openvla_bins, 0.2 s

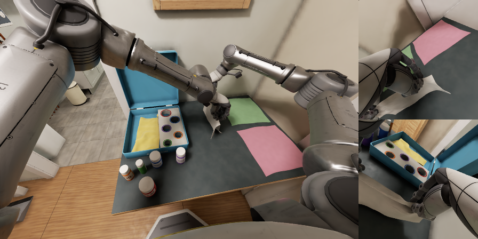R 155 -128 692, 0 69 73, -98 13 -12, 0, tips 17 40 133, 26 53 135, 8 56 137, -11 51 131. L 180 -6 576, 0 69 72, -99 12 -12, 0, tips 20 -54 129, 24 -69 133, 6 -47 133, -11 -57 131. Base. Head -12 46. Camera 542, 0 -69 -72

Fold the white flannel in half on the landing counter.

129 129 122 128 128 128 0 128 128 128 128 128 128 128 128 128 128 128 128 129 130 121 127 128 128 0 128 128 128 128 128 128 128 128 128 128 128 128 128 128 128 128 128
